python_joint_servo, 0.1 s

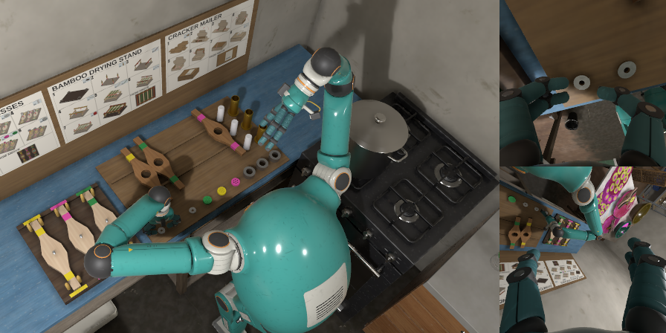R joints 169 53 -51 79 -37 93 154, 182 37 636, 0 67 -75, -64 58 51, 126, tips 0 -75 146, 12 74 147, -12 74 147. L joints 99 94 -83 140 -92 73 -39, 346 266 30, -1 -1 -100, -31 -95 1, 37, tips 0 28 129, 12 -26 131, -12 -26 131. Torso joints 397. Base. Camera -300 628 1600, 36 -42 -83, -61 -78 13
right.servo_j([2.956, 0.918, -0.881, 1.375, -0.639, 1.623, 2.689])
right.gripper.move(0.126)
right.move_thumb(0.000, -0.075, 0.146)
right.move_index(0.012, 0.074, 0.147)
right.move_middle(-0.012, 0.074, 0.147)
left.servo_j([1.721, 1.633, -1.443, 2.438, -1.602, 1.276, -0.677])
left.gripper.move(0.037)
left.move_thumb(0.000, 0.028, 0.129)
left.move_index(0.012, -0.026, 0.131)
left.move_middle(-0.012, -0.026, 0.131)
torso.move(0.397)
base.move(0.000, 0.000, 0.000)

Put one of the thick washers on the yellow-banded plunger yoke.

left.servo_j([1.678, 1.610, -1.461, 2.430, -1.662, 1.247, -0.661])
left.gripper.move(0.036)
